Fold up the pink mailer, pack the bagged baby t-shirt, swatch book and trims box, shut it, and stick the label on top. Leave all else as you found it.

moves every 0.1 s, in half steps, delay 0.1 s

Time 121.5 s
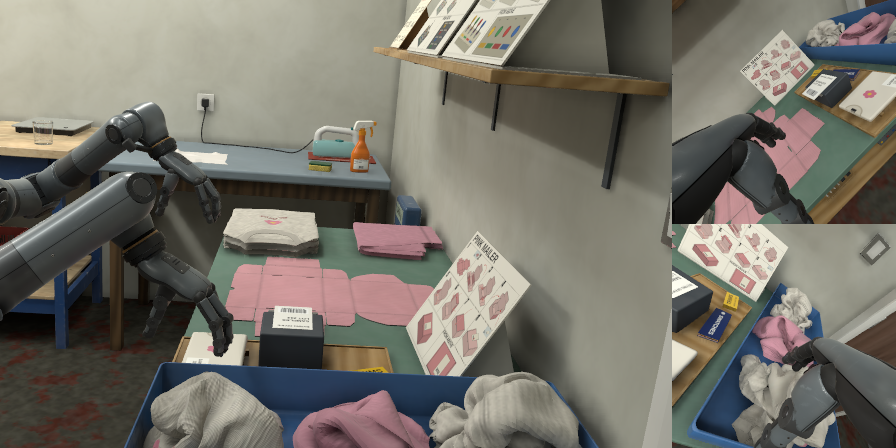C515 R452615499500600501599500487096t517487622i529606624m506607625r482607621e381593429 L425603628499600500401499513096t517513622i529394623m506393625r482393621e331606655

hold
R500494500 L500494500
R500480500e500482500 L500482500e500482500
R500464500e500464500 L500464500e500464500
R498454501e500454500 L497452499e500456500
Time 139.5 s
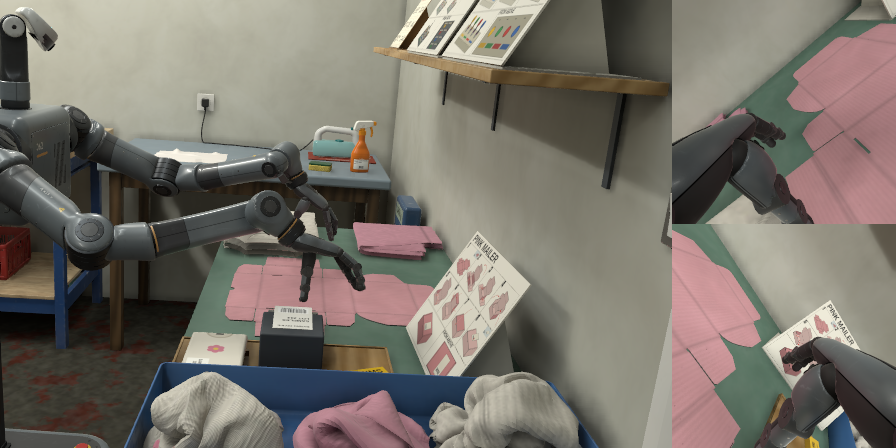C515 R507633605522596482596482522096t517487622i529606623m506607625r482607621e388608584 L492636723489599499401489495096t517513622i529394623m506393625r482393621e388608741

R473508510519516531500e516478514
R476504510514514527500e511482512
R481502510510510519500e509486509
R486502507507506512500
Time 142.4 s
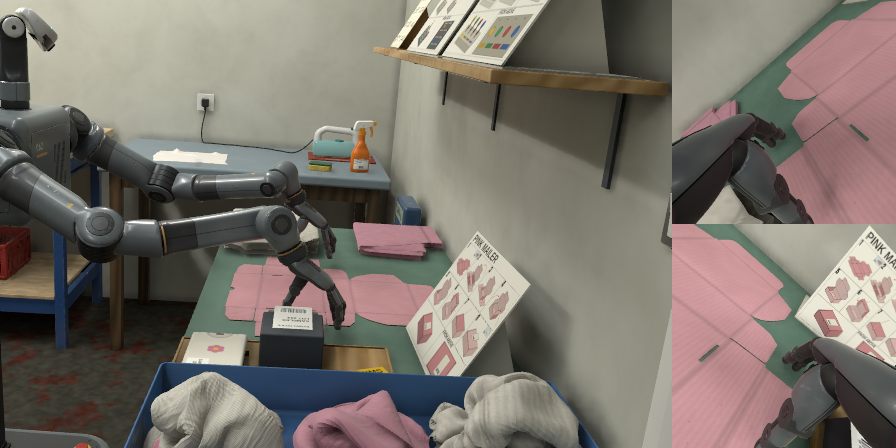C515 R498649609490599500599510505096t517487622i529606623m506607625r482607621e391607589 L492649723490599500401490495096t517513622i529394623m506393625r482393621e386612740

R498528501 L500528500
R497530499 L497528499
R497524499 L497524499
L500518500
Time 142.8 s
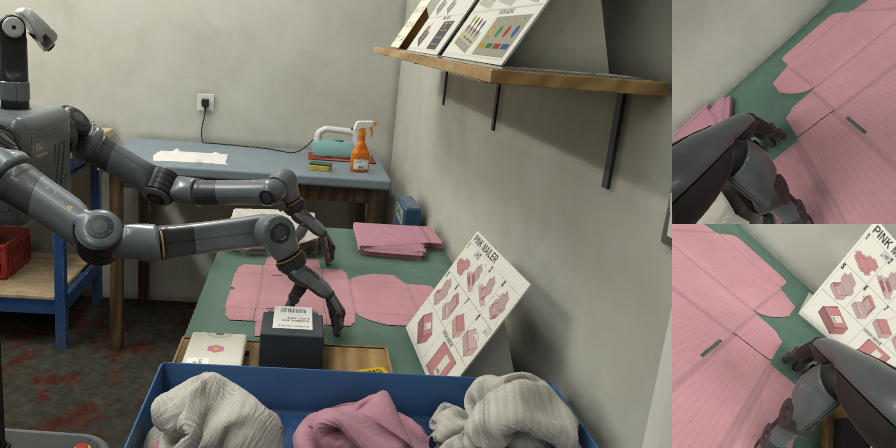C515 R498653609491600500599509505096t517487622i529606623m506606624r482607621e390608590 L491654723490599500401490495096t517513622i529394623m506393624r482393621e385614739

R500518500
R502516499 L503516501499500503500
hold
Rm500500501
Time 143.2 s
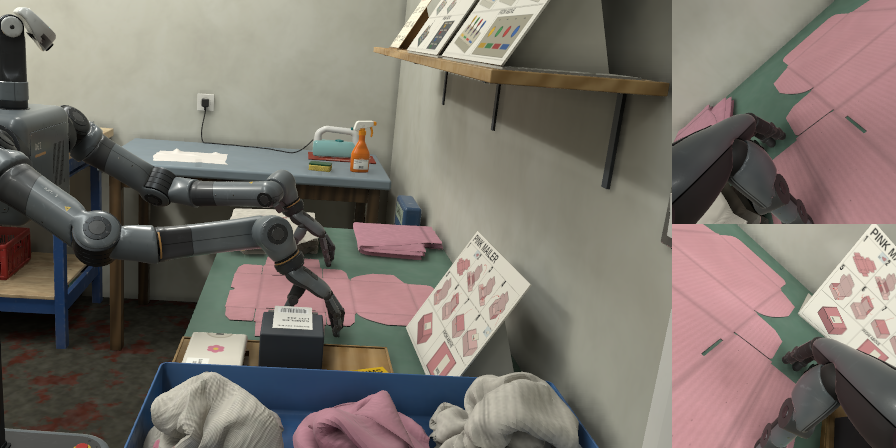C515 R497653609492600499600508505096t517487622i529606623m506607624r482607621e390609590 L491655723492600500400492495096t517513622i529394623m506393624r482393621e384615739

Lm500500501
Rm500500502
R496514502 L497512499
R492512502500500509500 L492510497499500507500m500500501
R482510505501500511500m500499501 L485508492497500508500
R469510505501500511500m500497501 L473508487497502508500
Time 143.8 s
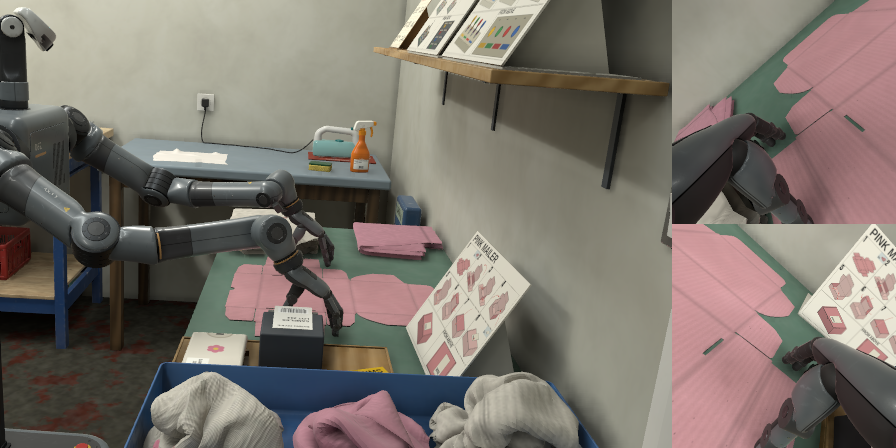C515 R497653609492600499600508505096t517487622i529606623m506609625r482607621e389610589 L491655723492600500400492495096t517513622i529394623m506391624r482393621e383615740

R453508500m500494501 L459508486m500505502
R442508492m500492502 L447506485499502507500m500506502
R433506485499502507500m500492501 L440504484m500507502
R428504484m500493501 L436504486m500508501
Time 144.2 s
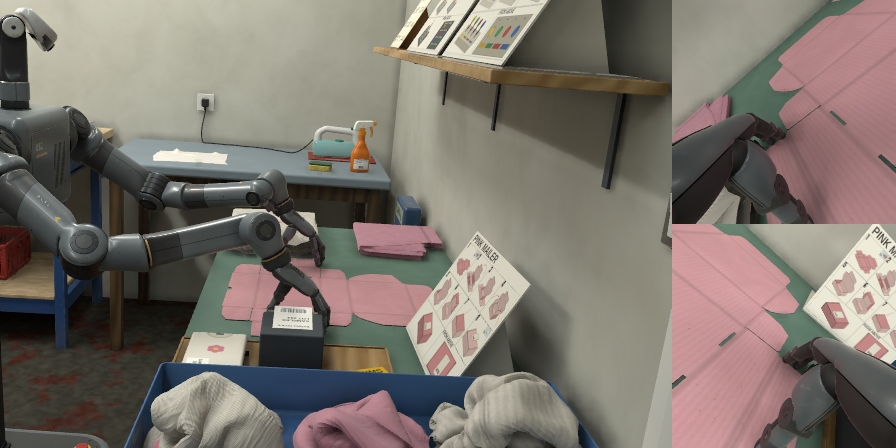C515 R488653610490599499599510505096t517487622i529607623m506610624r482607621e383616583 L483654720490599500401490496096t517513622i529393623m506389624r482393621e378620743

R428504484501502506500m500493501 L435504489498502505500m500507501
R428502488m500494501 L435502489m500506501
R427502491500502504500 L435502492500502504500
R426500494500502504500 L435500496
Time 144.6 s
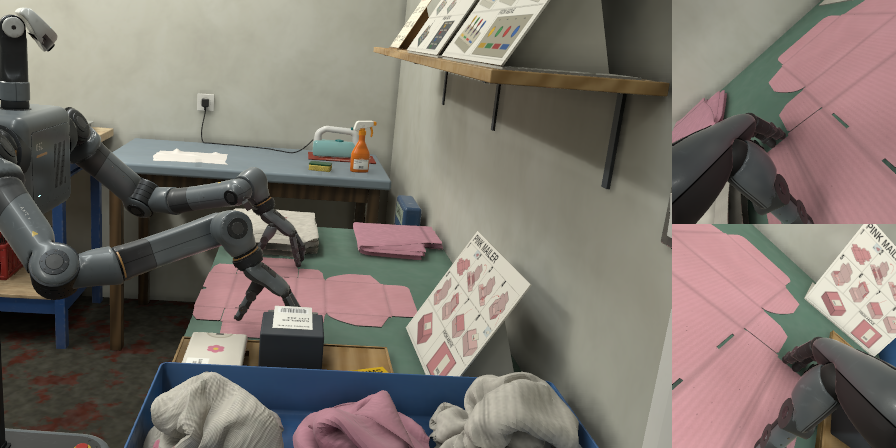C515 R472652607488599500599512503096t517487622i529606623m506605625r482607621e372623575 L469654717489599499401489497096t517513622i529394623m506394625r482393621e369626748

R426500496500502504500m500499500 L433500497499502503500
R427498495 L436500498499502503500
R430498496501502502500m500501500 L438500499m500501500
R437500497501502502500 L442500497499502503500m500499500
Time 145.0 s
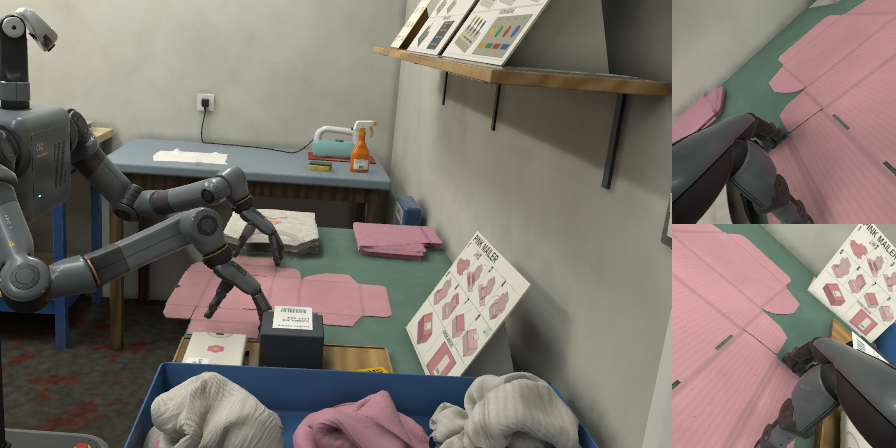C515 R456652605487599500599513502096t517487622i529606623m506604625r482607621e360629569 L455654716488599499401488498096t517513622i529394623m506396625r482393621e358631752

R452502496m500501500 L456500498
R470504498m500501500 L474500498
R487504500m500501500 L488502499501500502500m500499499
Lm500499499
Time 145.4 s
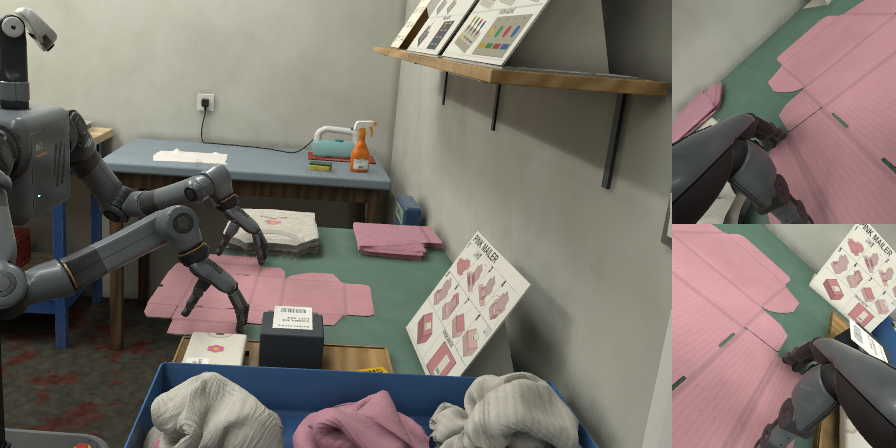C515 R446652605487599500599513501096t517487622i529606623m506606625r482607621e351631566 L445654715488599499401488499096t517513622i529394623m506395625r482393621e351633754

R500504500
hold
hold
R503504501 L504502500m500499500 B499500500
R509504500 L511502499 B496500500
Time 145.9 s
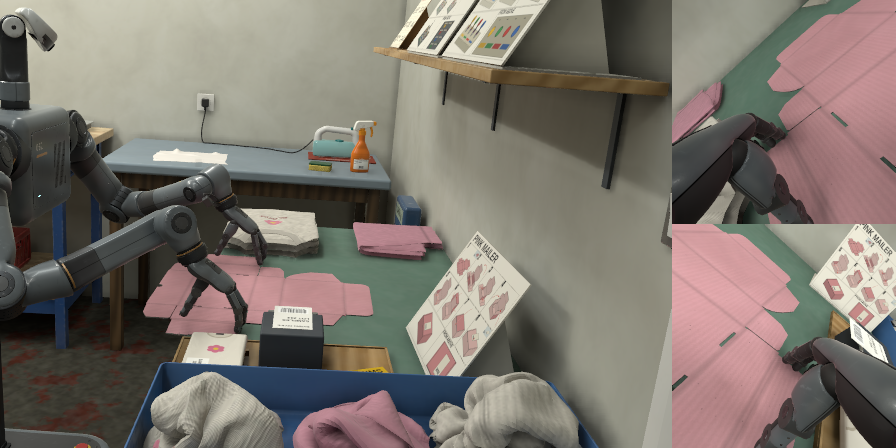C515 R445652605487599500599513501096t517487622i529606623m506607624r482607621e351631566 L445654716487599500401487499096t517513622i529394623m506393624r482393621e351633754

R514504501 L515500499 B493500500
R518504500 L518500500 B490500500
R522504500 L522500500 B489500500
R527504499 L526500498 B487500500
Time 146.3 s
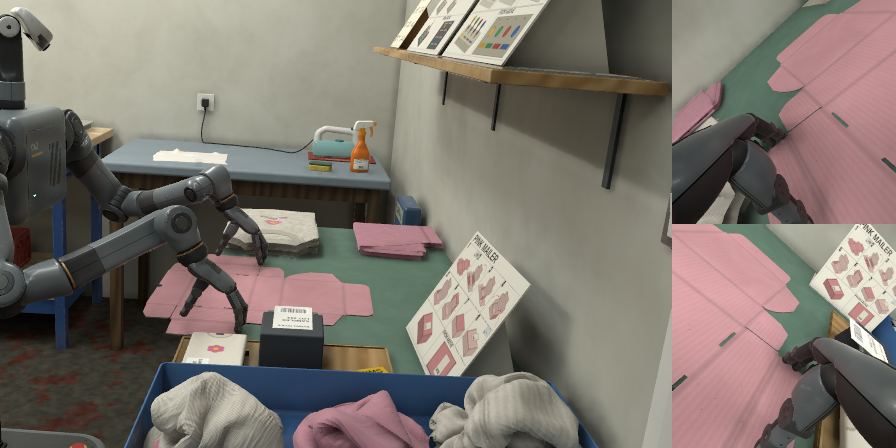C515 R445652605487599500599513501096t517487622i529606623m506607624r482607621e351631567 L445654716487599500401487499096t517513622i529394623m506393624r482393621e350633753

R530504500 L529500498 B486500500
R530504500 L530500500 B485500500
R530504500 L528500501 B486500500
R527504499 L527500499 B487500500
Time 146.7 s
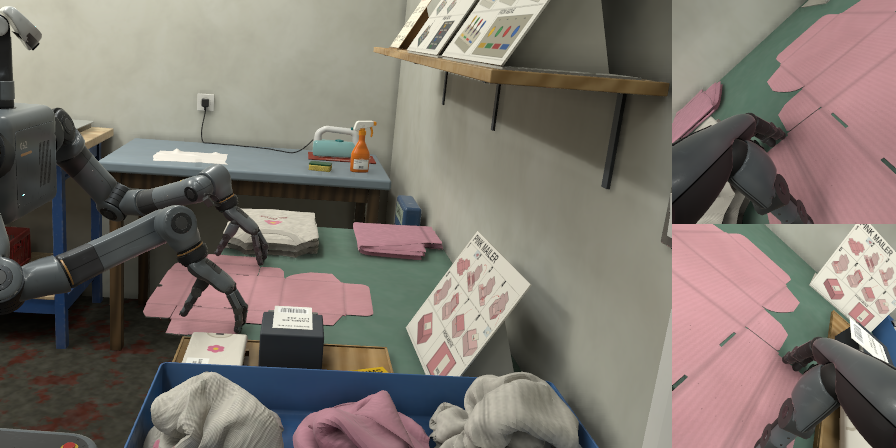C515 R445652605487599500599513501096t517487622i529606623m506607624r482607621e349629568 L445654715487599500401487499096t517513622i529394623m506392624r482393621e349631752

R527504499 L525500500 B488500500
R522504500 L522500500 B489500500
R518504500 L517502498 B491500500
R512504501 L511500499 B494500500
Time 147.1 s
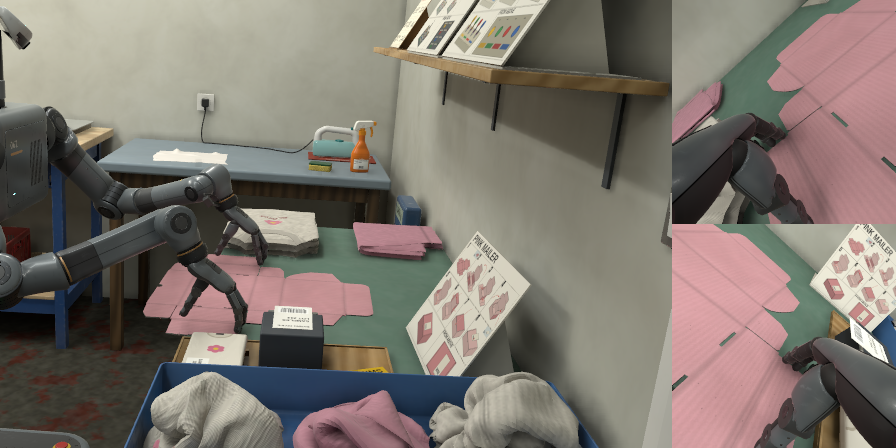C515 R445652605487599500599513501096t517487622i529606623m506608624r482607621e348628570 L445654716487599500401487499096t517513622i529394623m506392624r482393621e348630750

R507504501m500498501 L507500501m500501500
hold
hold
hold
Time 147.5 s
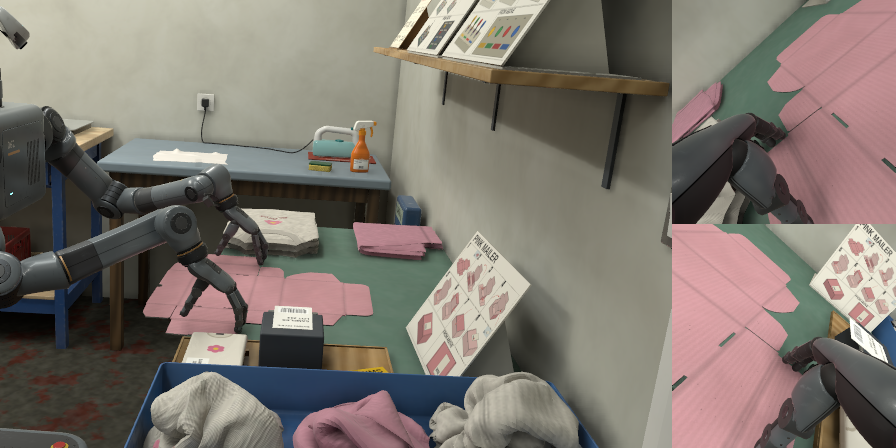C515 R446652605487599500599513501096t517487622i529606623m506607625r482607621e348627571 L445654716487599500401487499096t517513622i529394623m506393624r482393621e348629750

hold
R499490503500500500500 L505486504499498494500
R497482511 L511470508499496485500
R492476531501500497500 L517452511496492475500
R482478555500500496500m500501499 L523440513492488468500
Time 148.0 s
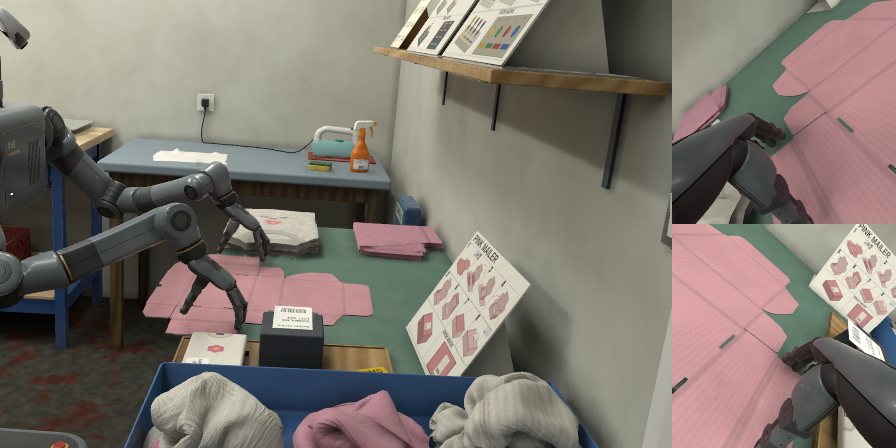C515 R445650606488599500599512501096t517487622i529606623m506606625r482607621e348627571 L446651716493600499400493498096t517513622i529394623m506393624r482393621e347629750

R476488574499500494500 L527444513481484469500
R471498587500500491500 L529458507471482470500
R470504593500500491500 L530470502464478474500
R470502593501498493500 L529476498460476476500
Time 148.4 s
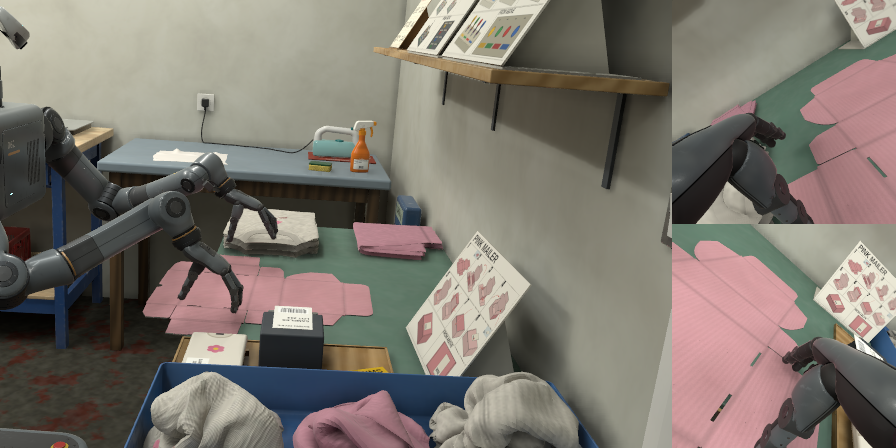C515 R440647621493600500600507501096t517487622i529606623m506607624r482607621e348630576 L453639718516598486402514486096t517513622i529394623m506393624r482393621e343632750

R470502593501498493500 L530476498460476476500
R469504591500500491500 L530478498459476474500
R472504585500500491500 L530478498457478475500
R477508571501500493500 L528480497458478477500
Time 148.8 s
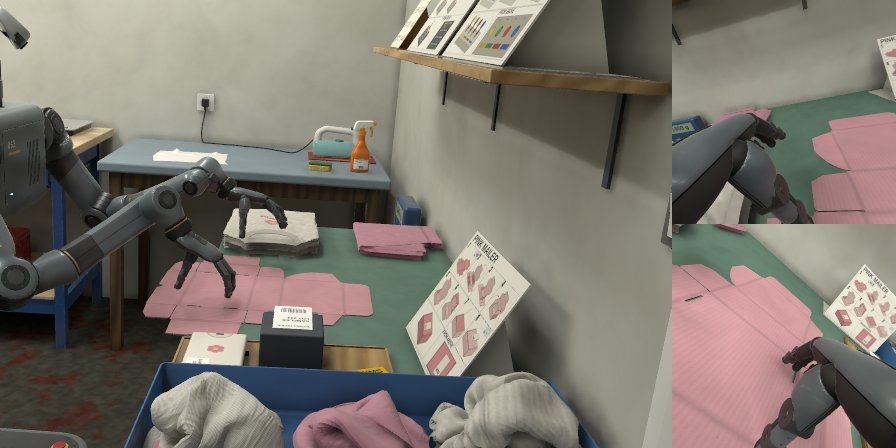C515 R434648641499600500600501501096t517487622i529606623m506607624r482607621e348634584 L461633717538584463411524462096t517513622i529394623m506393624r482393621e340637742

R484516547 L529480496460476476500
R491522525502498499500 L529482496459476479500e495514453
R496522509502498499500 L528484497460482485500e503504476
R499520503 L528486501460488492500e511498492
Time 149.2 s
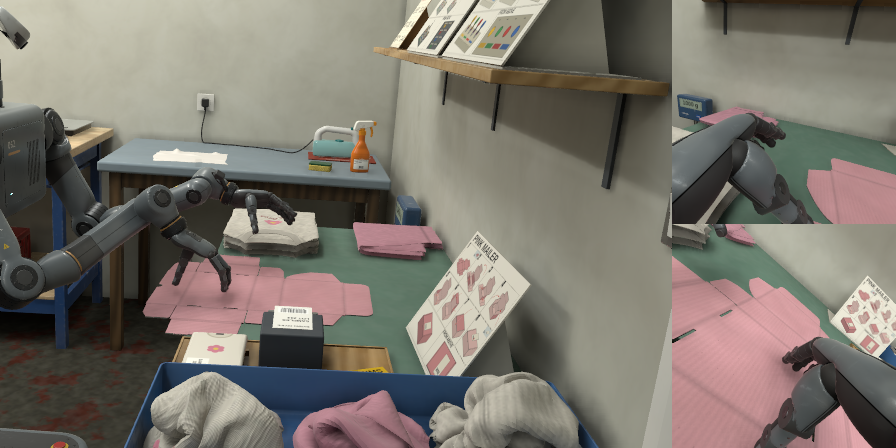C515 R430651653502600500600498502096t517487622i529606623m506607624r482607621e348636589 L468628715559561448423523440096t517513622i529394623m506393624r482393621e338641731

R500514500499500494500e494502489 L524490508456494503500e522490502
R497508499499500489500 L523494513455502513500e525484509
R494504501501500484500 L523496517453506518500e530480514
R493504499501500481500 L522498516454506520500e531478524
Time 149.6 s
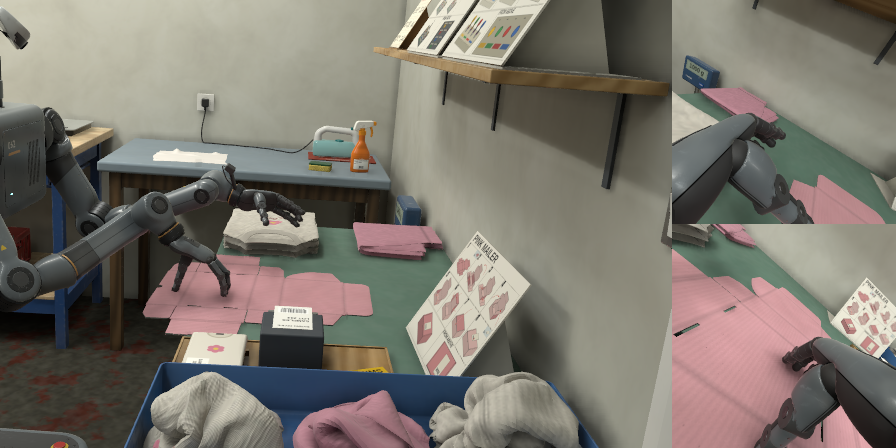C515 R430654653507600500600493502096t517487622i529606623m506607624r482607621e346636587 L474625716561542433427500432096t517513622i529394623m506393624r482393621e342640731

R493504499502500478500 L522498516453506522500e530476527
R495504498501500477500 L522498516452508521500
R495506498500500478500 L520498517452508521500
R494508501500500478500 L520500517452508521500
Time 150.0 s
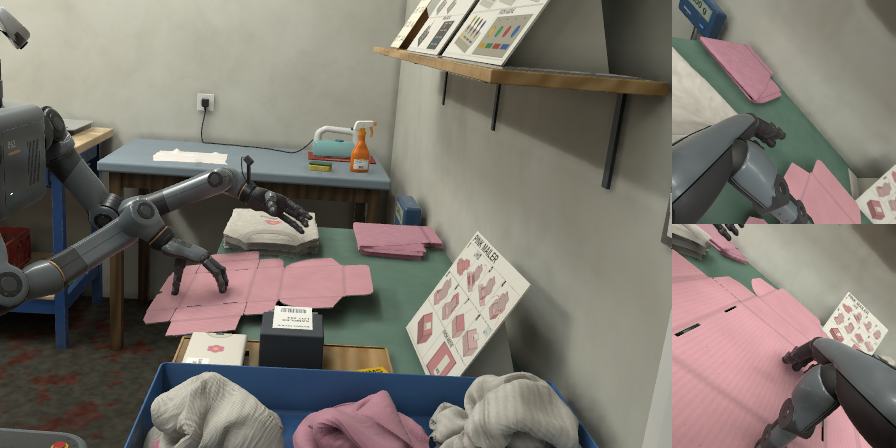C515 R429654653522597501597478502096t517487622i529606623m506607624r482607621e341638584 L478624719552523418426465443096t517513622i529394623m506393624r482393621e349634735

R496508500501500477500 L522500516452506521500
R495508498501500477500 L523500513452506521500
R495510498500500478500t501500500 L522498511452508521500
R497510499500500478500 L522500511454506520500
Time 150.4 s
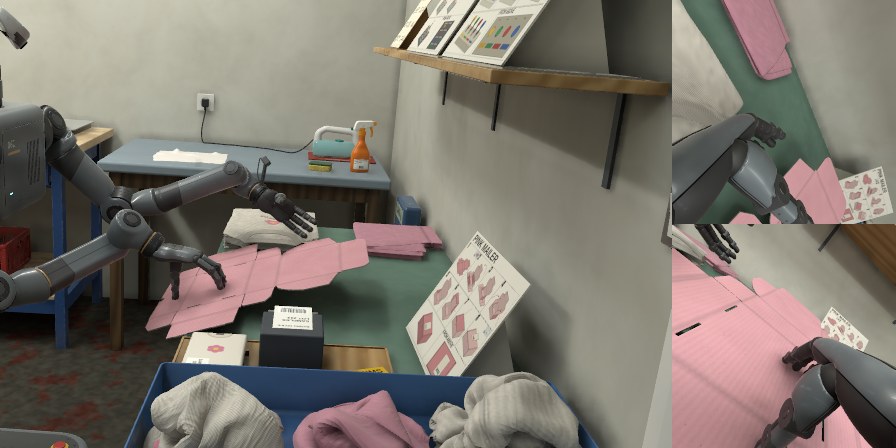C515 R429655653539592501592461501096t516487622i529606623m506608624r482607621e335640581 L483623722546499411432436466096t517513622i529394623m506393624r482393621e357629736

R497508499501500481500m500499501 L519500501462504518500
R497508499501500484500 L515500485469504514500
L512500458481504508500
R500506500500500496500t501500500 L506502434493502504500
